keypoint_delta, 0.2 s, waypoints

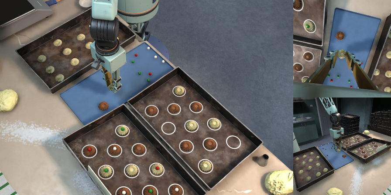R -137 1166 820, 0 100 0, -70 0 72, 36. Base. Camera 2111, 1 84 54, 100 -1 0

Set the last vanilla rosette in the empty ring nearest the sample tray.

R582484439501501509499501494 B500500500
